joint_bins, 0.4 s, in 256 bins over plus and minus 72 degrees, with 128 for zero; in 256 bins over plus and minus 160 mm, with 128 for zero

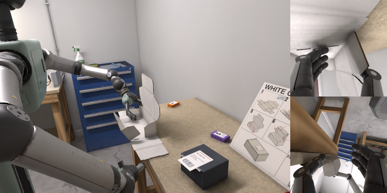R joints 68 78 -120 101 -2 35 -68, 417 -270 823, 25 83 -49, -94 9 -32, 69, tips 0 -44 145, 23 43 147, 0 43 147, -23 43 146. L joints 53 53 -71 103 -37 2 -52, 569 89 903, 31 -72 -62, 95 18 27, 55, tips 0 37 145, 23 -34 146, 0 -36 147, -23 -36 147. Torso joints 754. Base. Camera 315 -934 1367, 26 91 -33, 95 -30 -7

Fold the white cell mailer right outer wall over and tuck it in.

140 136 135 140 111 124 131 141 128 128 128 128 128 128 128 128 128 128 128 128 128 128 128 128 128 128 128 107 128 128 128 128 128 128 128 128 128 128 128 128 128 128 128 128
